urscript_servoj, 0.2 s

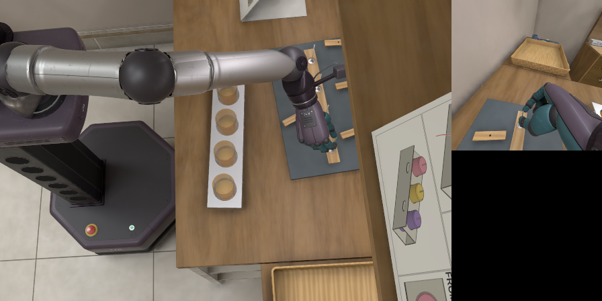R joints 18 70 36 65 86 -63 -27, 750 -118 889, 47 -3 -88, -7 -100 0, 2, tips 15 34 124, 16 58 125, 7 43 74, -10 40 66, -21 39 59. Torso joints 727. Base. Camera 557 -516 2010, -6 33 -94, 100 -5 -8
servoj([0.3225, 1.2300, 0.6347, 1.1387, 1.4955, -1.1009, -0.4673])
rq_move(250)
set_thumb([0.015, 0.034, 0.124])
set_index([0.016, 0.058, 0.125])
set_middle([0.007, 0.043, 0.074])
set_ring([-0.010, 0.040, 0.066])
set_little([-0.021, 0.039, 0.059])
set_torso([0.727])
set_base([0.000, 0.000, 0.0000])

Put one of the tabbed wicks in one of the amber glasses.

servoj([0.3208, 1.2349, 0.6330, 1.1333, 1.4926, -1.0981, -0.4667])
set_index([0.016, 0.060, 0.125])
set_middle([0.006, 0.043, 0.075])
set_ring([-0.010, 0.040, 0.067])
set_little([-0.021, 0.039, 0.060])
set_base([0.000, 0.000, -0.0001])
